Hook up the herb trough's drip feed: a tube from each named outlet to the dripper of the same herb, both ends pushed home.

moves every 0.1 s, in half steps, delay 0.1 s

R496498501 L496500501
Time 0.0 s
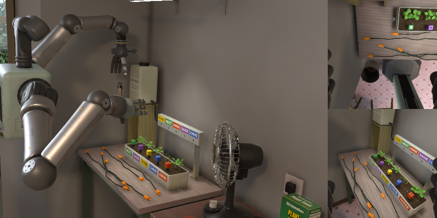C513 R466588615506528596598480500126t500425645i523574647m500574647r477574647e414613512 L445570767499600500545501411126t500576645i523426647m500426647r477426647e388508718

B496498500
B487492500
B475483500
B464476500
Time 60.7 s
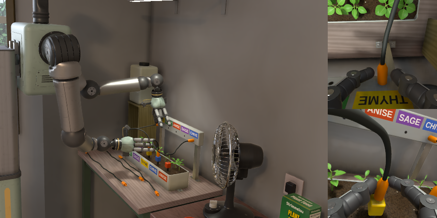C513 R488651704594510534535470411012t500484645i523603629m500514647r477603629e416614612 L500634753509599505459499591021t500520645i523397629m500482646r477397629e411587720

Rt500523488i500494505m500466479r500494505
Rt500530482i500494505m500458469r500494505
Ri500494505m500459471r500494505
Rt500529483i500494505m500460472r500494505
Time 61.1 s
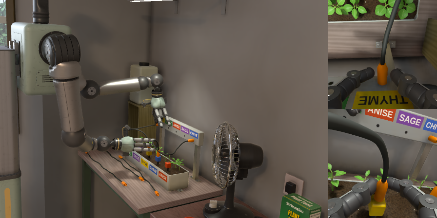C513 R488651704593510534536471411005t500487643i523597634m500510645r477597634e416614612 L500634753509599505459499591020t500520645i523397629m500482646r477398629e411587720

Ri500493505m500463474r500494505
Rt500525486i500493505m500467476r500494504 Lr500499499
Lr500499499
Ri500495503m500468476r500497502 Lr500499499
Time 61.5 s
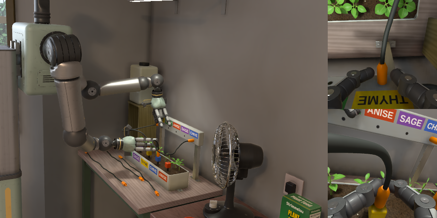C513 R490650705594509534535471411000t500492642i523590639m500503643r477590639e416614613 L500634754509599505459499591020t500520645i523397629m500482646r477397629e411587720

Rt500524486i500497502m500467476r500496502 Lr500500499
hold
Ri500498501m500465473r500497502
R497496497500500500500i500499500r500495503 Lr500496497
L497496497
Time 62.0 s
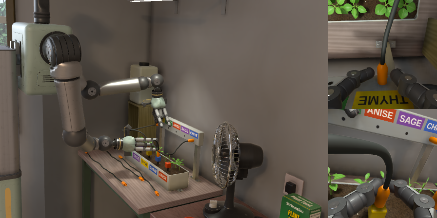C513 R490650705594509534535471411000t500492642i523586642m500503644r477587641e416614613 L500634754509599505459499591020t500520645i523397629m500482646r477400632e411587720

Rt500524485i500498501r500498501 Lr500497497
Ri500496502r500498501
hold
R499498499500500500500i500497501r500497501
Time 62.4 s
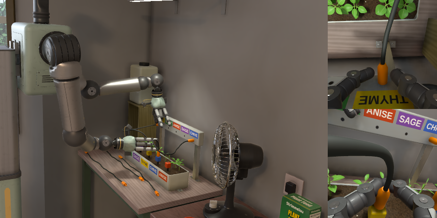C513 R490650705594509534535471411000t500493642i523583643m500502643r477586642e416614614 L500634753509599505459499591020t500520645i523397629m500482646r477397629e411587720

Ri500497501
Ri500497501m500465473r500496502
R497498497t500524485r500494503
Ri500498501r500494503
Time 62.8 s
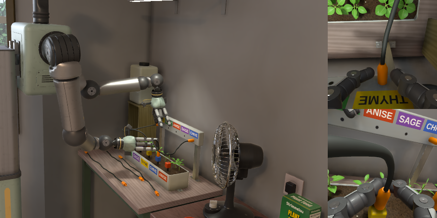C513 R491650705594509533534471411000t500493642i523579645m500503644r477584642e416614614 L500634753509599505459499591020t500520645i523397629m500482646r477397629e411587720

R499498499500500500500
Rr500495502
hold
hold
Rt500523486i500501499m500466474r500496502
